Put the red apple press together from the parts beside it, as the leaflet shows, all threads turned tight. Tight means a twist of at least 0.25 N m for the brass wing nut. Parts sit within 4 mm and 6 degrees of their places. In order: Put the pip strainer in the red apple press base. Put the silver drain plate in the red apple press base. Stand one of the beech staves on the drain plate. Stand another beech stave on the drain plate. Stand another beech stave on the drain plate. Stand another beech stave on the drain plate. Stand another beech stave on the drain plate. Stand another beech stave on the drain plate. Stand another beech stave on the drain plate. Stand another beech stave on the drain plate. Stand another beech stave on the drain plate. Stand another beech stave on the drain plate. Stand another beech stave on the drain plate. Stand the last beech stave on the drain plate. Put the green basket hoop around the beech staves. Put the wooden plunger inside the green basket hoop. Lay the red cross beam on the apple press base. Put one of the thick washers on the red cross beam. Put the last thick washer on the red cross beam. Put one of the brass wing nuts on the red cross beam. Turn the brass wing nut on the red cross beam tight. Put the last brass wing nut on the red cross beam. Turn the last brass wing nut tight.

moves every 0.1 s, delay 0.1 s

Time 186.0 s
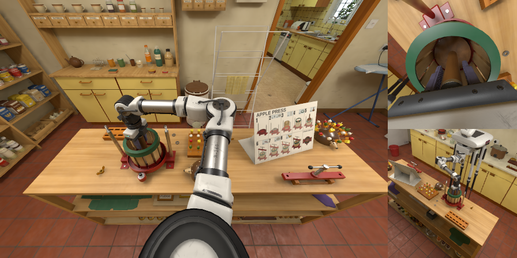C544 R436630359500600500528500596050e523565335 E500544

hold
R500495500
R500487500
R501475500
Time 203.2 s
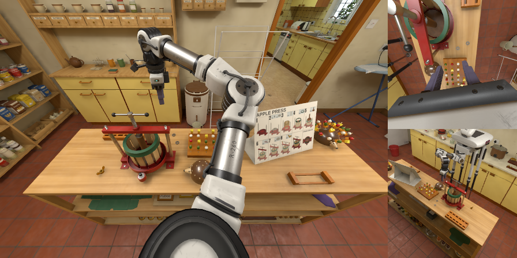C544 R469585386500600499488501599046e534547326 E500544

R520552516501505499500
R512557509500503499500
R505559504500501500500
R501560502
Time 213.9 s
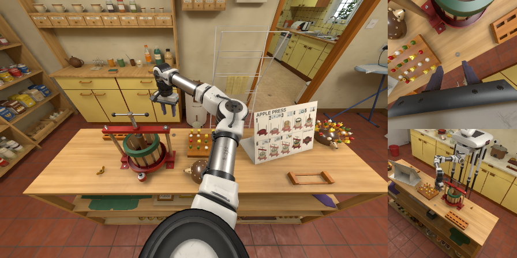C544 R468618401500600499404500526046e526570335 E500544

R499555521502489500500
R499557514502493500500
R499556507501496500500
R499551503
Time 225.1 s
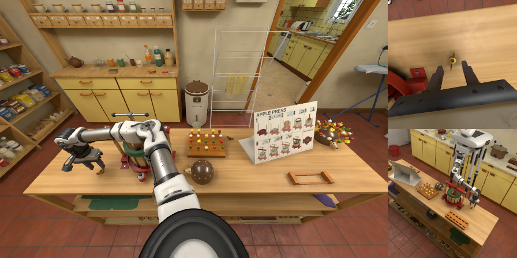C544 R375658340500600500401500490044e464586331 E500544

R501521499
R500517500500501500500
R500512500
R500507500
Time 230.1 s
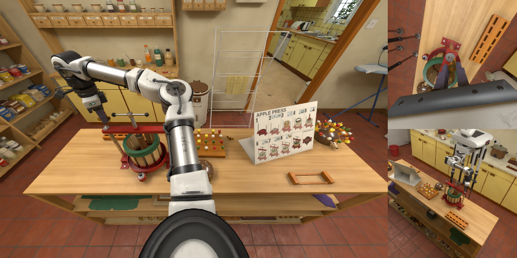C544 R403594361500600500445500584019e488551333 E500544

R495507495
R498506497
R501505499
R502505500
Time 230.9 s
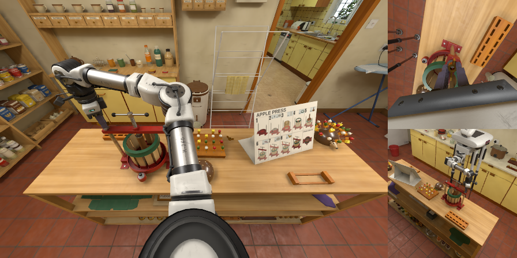C544 R402599360500600500445500584019e488553334 E500544

hold
R500502499499505500500
R500502499499512500500
R500502499500523499500
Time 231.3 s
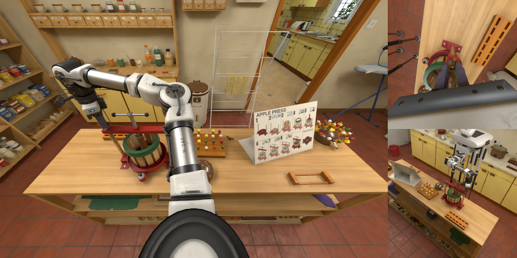C544 R402599360500600500453500588019e488552334 E500544

R500502499500533499500
R500502499499543500500
R500502500499550500500
R500502500499552500500
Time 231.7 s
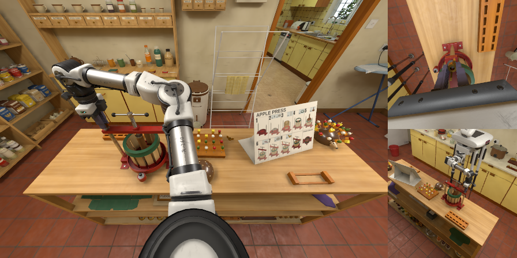C544 R402599360500600500511500599019e488550333 E500544

R500502500500553500500
R500502499500553499500
R500502499499552499500
R500502500499546500500e500497499
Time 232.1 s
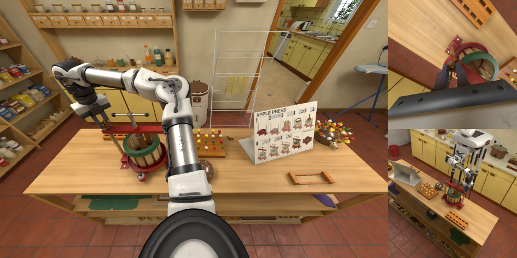C544 R402599360500600500578500563019e488546332 E500544

R500502500500538500500e501507503
R500502500500527500500
R500502500499516500500
R500502500500508500500
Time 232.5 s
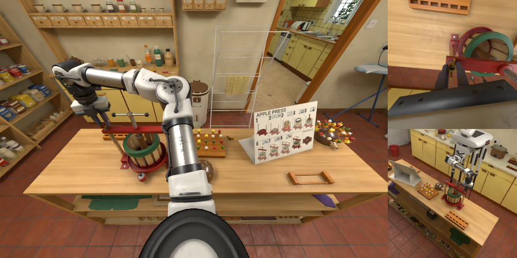C544 R402599360500600500596500526019e488548332 E500544

R500502500500504500500
hold
hold
R500502500500500500511
hold
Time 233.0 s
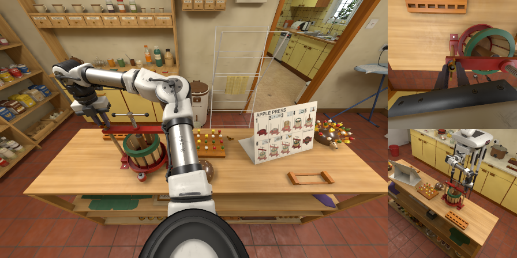C544 R402599360500600500597500523019e488547332 E500544

hold
hold
R500499500500500500470
R500492500
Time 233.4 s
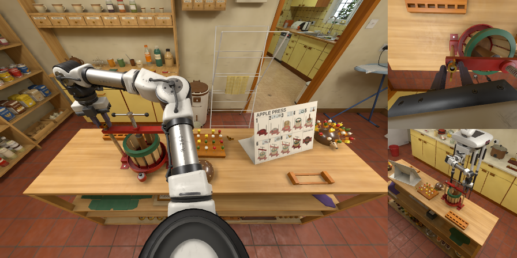C544 R402599360500600500597500523030e488547332 E500544

R501485500
R506484501
R513487503
R516492504
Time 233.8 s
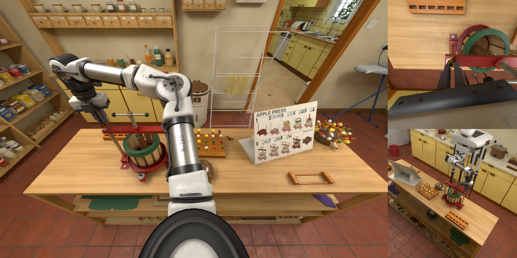C544 R405593360500600500597500523000e490545331 E500544

R514497503
R509500501
R505501500
R502507496
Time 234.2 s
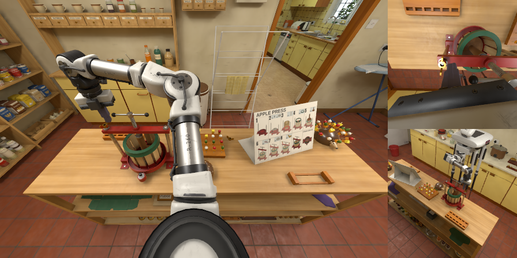C544 R409592361500600500597500523000e495544332 E500544

R500512490
R496510485500494500500
R491504483500488500500
R482501486500485500500
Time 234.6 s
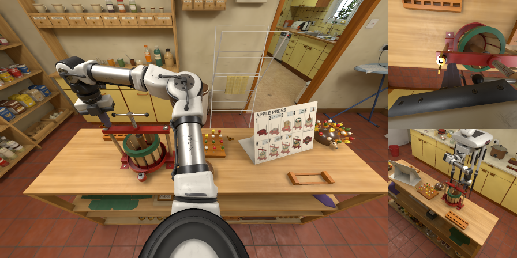C544 R407596355500600500595500532000e495545332 E500544

R474500492500485500500
R473501503500485500500
R476501514500485500500
R486500524500485500500
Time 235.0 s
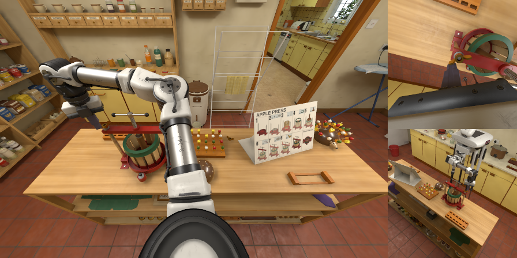C544 R397596356500600500585500552000e483548332 E500544

R497500529500485500500
R511501525500485500500
R522501518500485501500
R528500507501485501500
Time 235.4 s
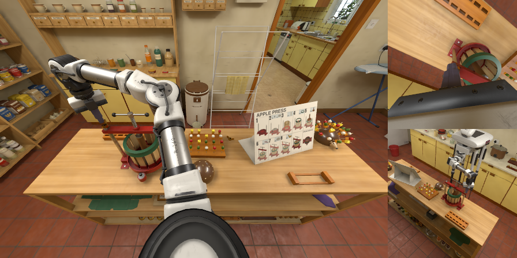C544 R400596366500600499571501570000e484550333 E500544

R528500494501485500500
R521500481501485499500
R511500473500485499500
R497500472500485500500
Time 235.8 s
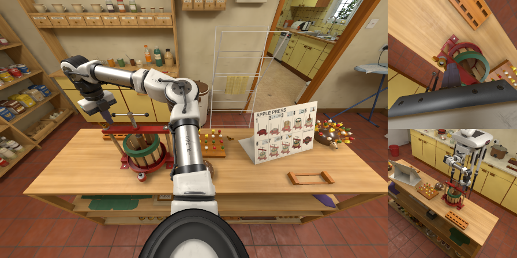C544 R409596359500600500553500585000e495549334 E500544

R485500477499486500500
R475500486499485500500
R471500498500485500500
R475500512500485500500
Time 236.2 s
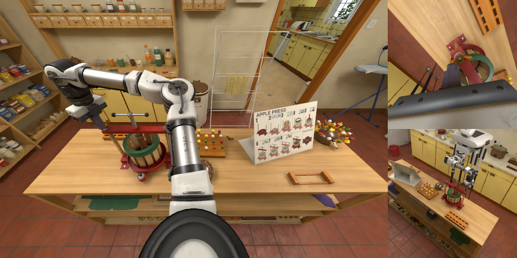C544 R400597354500600500533500594000e487550333 E500544

R482500522500485500500
R495501528500485500500
R508501527500485501500
R520501520500486501500
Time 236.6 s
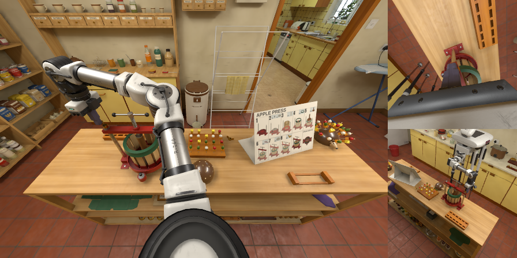C544 R397597364500600499510501599000e481553333 E500544

R528500510501486500500
R528500496501485500500
R523500484500485500500
R512500475500485500500
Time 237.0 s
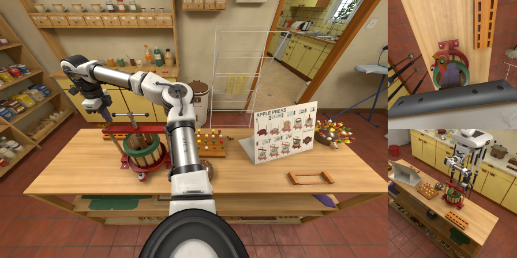C544 R408597363500600500488500599000e493553335 E500544

R500500471500485499500
R487500475500485499500
R477500483499485500500
R472500497499485500500
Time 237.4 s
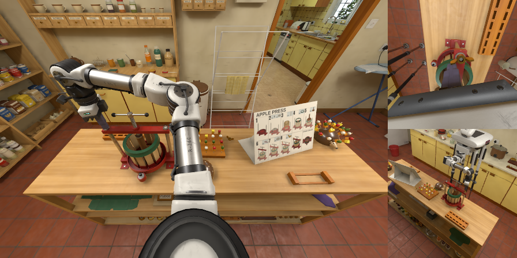C544 R404597354500600500466500594000e491553334 E500544

R472500509500485500500
R481500520500485500500
R492501527500485501500
R506501528500485501500
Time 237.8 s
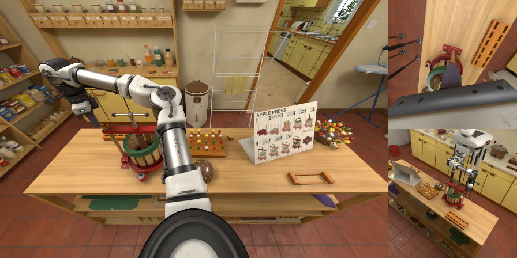C544 R396597361500600500446500584000e480555333 E500544

R518501523501485500500
R526500511501486500500
R529500499500486500500
R524500486500485500500
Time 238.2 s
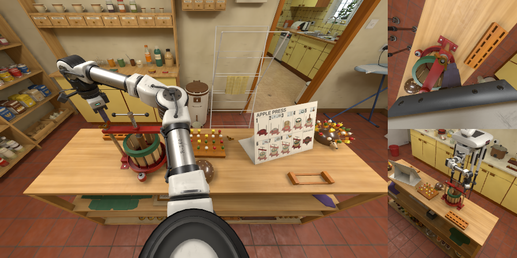C544 R405597365500600500428500570000e489555335 E500544

R516500476500485500500
R502500472500485500500
R489500474500485499500
R478500482499485499500
